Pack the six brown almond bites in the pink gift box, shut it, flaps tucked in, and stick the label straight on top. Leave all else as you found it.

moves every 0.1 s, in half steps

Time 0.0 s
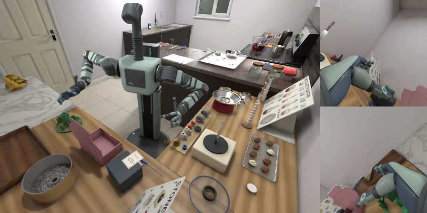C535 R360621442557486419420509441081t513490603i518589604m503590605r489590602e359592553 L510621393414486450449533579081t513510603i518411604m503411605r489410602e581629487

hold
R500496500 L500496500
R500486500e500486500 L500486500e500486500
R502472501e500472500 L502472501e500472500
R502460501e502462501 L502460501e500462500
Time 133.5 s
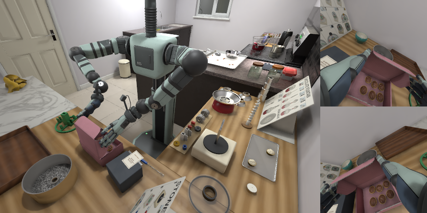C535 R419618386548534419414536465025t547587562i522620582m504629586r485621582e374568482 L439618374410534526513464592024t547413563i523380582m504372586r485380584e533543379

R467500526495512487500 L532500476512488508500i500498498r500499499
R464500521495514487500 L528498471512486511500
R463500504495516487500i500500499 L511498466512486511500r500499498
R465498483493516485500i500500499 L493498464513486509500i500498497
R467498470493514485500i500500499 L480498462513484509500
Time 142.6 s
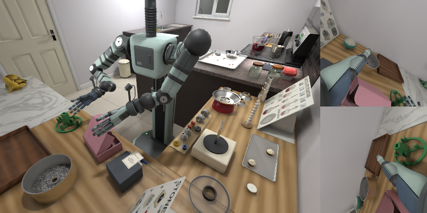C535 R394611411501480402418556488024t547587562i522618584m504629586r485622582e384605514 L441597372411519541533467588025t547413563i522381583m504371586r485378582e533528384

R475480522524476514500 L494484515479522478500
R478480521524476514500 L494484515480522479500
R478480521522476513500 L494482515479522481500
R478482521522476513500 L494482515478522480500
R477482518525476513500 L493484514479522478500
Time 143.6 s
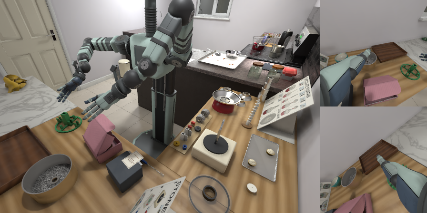C535 R381602422542530414414543472024t547587562i522618584m504629586r485622582e373566538 L437590381453570554561481577025t547413563i522380582m504371586r485378582e519506401

R483486515521480512500 L493484517480522479500
R489488509516486509500 L493486517479522481500
R495492507510492507500 L494488515483518483500
L498488510487514486500
R503498502500498500500 L500492507491510492500
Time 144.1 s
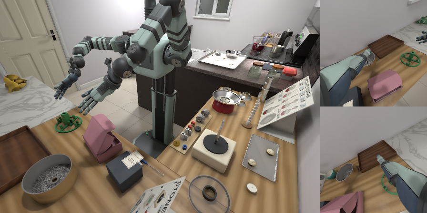C535 R379600425547541422414540469024t547587562i522618584m504629586r485622582e373563539 L436588384474584548571482569025t547413563i522380582m504371586r485378582e512500411

R504498501 Li500498498
hold
L504500501i500498498
hold
hold
hold
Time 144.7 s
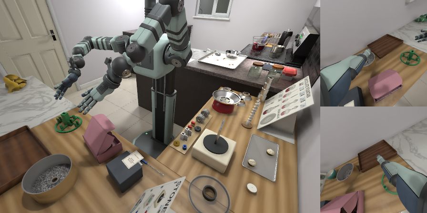C535 R379600425548540422414541468024t547587562i522618584m504629586r485622582e373563539 L436588384475584548571482568026t547413563i522379581m504371586r485378582e511500412

R504498501
R506498499
hold
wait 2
Lt501500500i500501500
Lt513511507i499506507m500504504r500501501
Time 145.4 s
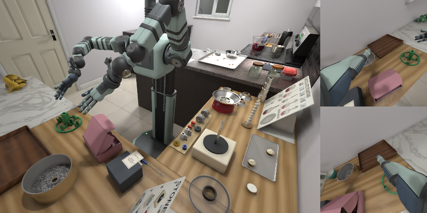C535 R379600424548540422414541468024t547587562i522618584m504629586r485622582e373563538 L436588384475584548571482568025t548413563i522380582m504371586r485378582e511500412

Lt519535522i497517515m500512511r501507507
Lt506560536i496525519m500526517r502516513
Lt472576537i497525516m500529515r503521515
Lt454568522i498517509m500527509r503523513
Lt460544507r502516507
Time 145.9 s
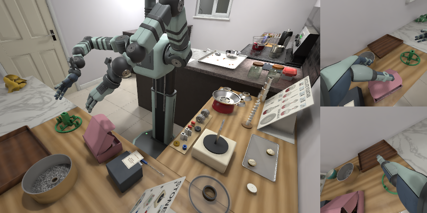C535 R379600425548540422414541468024t547587562i522618584m504629586r485622582e373563538 L436588384475584548571482568076t531497606i518409604m504406605r489403600e511500412

Lt478522498r501510504
hold
L500506500t493503499i500501500m500502500r500503501
L494526498
L485552497500502500500
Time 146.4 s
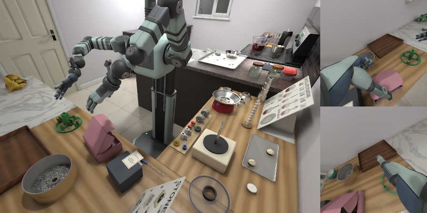C535 R379600425548540422414541468024t547587562i522618584m504629586r485622582e373563538 L435592384475584548571482568081t514510603i518412604m504411605r489411602e510501410

L476576493
L471590492500502500500
L471596492500502500500
L475588495
L483572496499502502500
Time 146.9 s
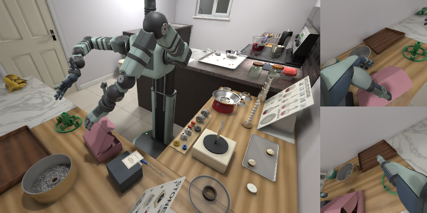C535 R379600424548540422414541469024t547587562i522618584m504629586r485622582e373563538 L427616382477584549573482566081t513510603i518412604m504412605r489411602e497517400

L493554500
L502538504
L508530506
L510526507
L512526508
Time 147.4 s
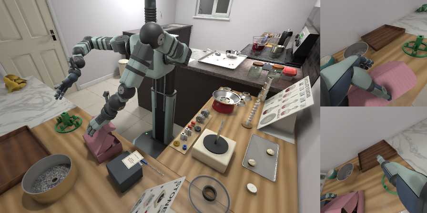C535 R379600425548540422414541469024t547587562i522618584m504629586r485622582e373563539 L427625383476584549573483566081t513510603i518412604m504412605r489411602e494525397

L513526509
L513526509
L513524509t500499500
L512520508
L508510506t499499500
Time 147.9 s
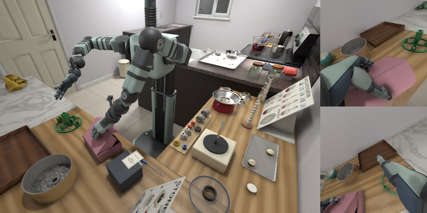C535 R379600425548540422414541468024t547587562i522618584m504629586r485622582e373563539 L430632386476584549573482566081t513510603i518412604m504412605r489411602e493529395

L503502502
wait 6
Lt499499500
hold
hold
hold
Lt499498500
hold
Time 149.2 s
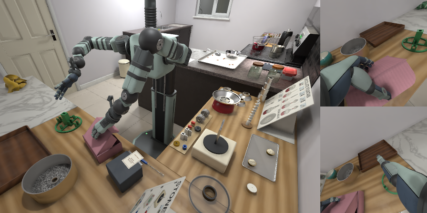C535 R379600425548540422414541468024t547587562i522618584m504629586r485622582e373563539 L430632386476584549573482566081t513509603i518412604m504412605r489411602e493529395

Lt500497500
Lt500497500
Lt500497500
hold
Lt500498501
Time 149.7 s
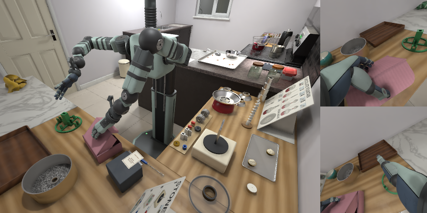C535 R379600425548540422414541468024t547587562i522618584m504629586r485622582e373563538 L430632386476584549573482566081t513506603i518412604m504412605r489411602e493529395

hold
hold
hold
Lt500499500
hold
hold
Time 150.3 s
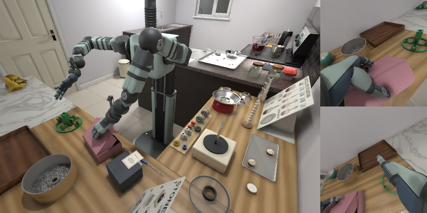C535 R379600425548540422414541468024t547587562i522618584m504629586r485622582e373563539 L430632386476584549573482566081t513506603i518412604m504412605r489411602e493529395

hold
hold
Lt501499500
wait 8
L506502502498500503500t500496502i500503501r500501500
L509504501493500507500t499495502i500509501m500504500r500504500
L509508501490500510500t499496501m500508500r500508500
L506510502488500514500t499499500i500506500m500510500r500510500
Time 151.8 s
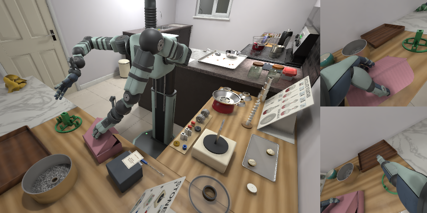C535 R379600425548540422414541468024t547587562i522618584m504629586r485622582e373563539 L430633386474585546574487566075t514503605i518418605m504414605r489413602e494530394

L506510502487500515500t499501500i500505500m499505500r500499500
L506508502487500515500i500503500m499505500
L503508502487500515500t499495501m499500500r500501500
L502510501488500514500t499490501i500503501m500501500r500501500
L502510501488500514500
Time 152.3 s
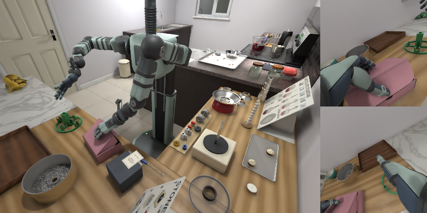C535 R379600425548540422414541468024t547587562i522618584m504629586r485622582e373563538 L430636386461585535574507567067t513502605i518424605m503422605r489417602e495535391

L503510502489500512500i500503500r500501500
L508512503488500514500t499496500i500502500m500501500r500501500
L508514506488500514500t499496500i500502500
L508512506490500510500t499496500i500502500m500502500r500501500
L507510505494500505500
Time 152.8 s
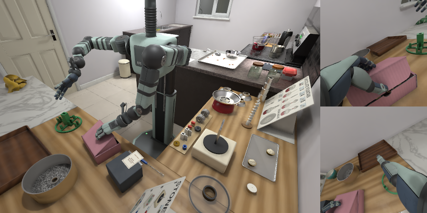C535 R379600425548540422414541468024t547587562i522618584m504629586r485622582e373563539 L431639386451583526572522565058t514496605i518428606m503421605r489417602e496542388

L505508503498500503500m500503500
L505508503498500503500t499497500i500501500m500504500
L505508503t500497500
L505508503499500502500t500496500i500501500
L507510505
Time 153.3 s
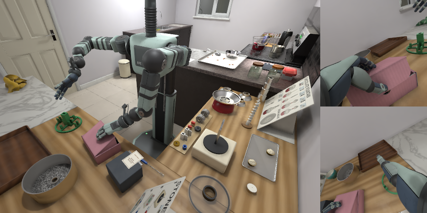C535 R379600425548540422414541468024t547587562i522618584m504629586r485622582e373563538 L431640386448583523571527565057t514495605i518429606m504421605r490417602e496545387

L508512506500500500500
L507512505t499498500
Li500502500
hold
hold
L497508498
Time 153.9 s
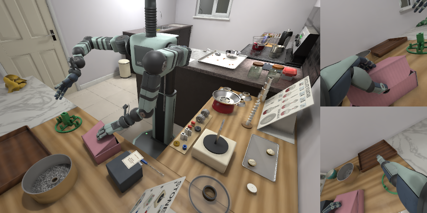C535 R379600425548540422414541468024t547587562i522618584m504629586r485622582e373563538 L432640387447582522571528565057t514494605i518428606m504420605r490416602e496547387

L489508495t498499500i500501500m499505500
L491510496
L497514501t498498500i500498500m499502501
Lt498499500
hold
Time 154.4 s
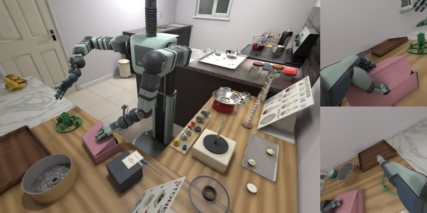C535 R379600425548540422414541468024t547587562i522618584m504629586r485622582e373563538 L430641386447582522571528565061t514498605i518428606m504420605r490417602e496547387

Lt499494500i500501500m499504500
Lt499493500m499505500
hold
L502502501498500503500
L501494503492500509500
L499492502492500509500t498493500i500503500m499505500
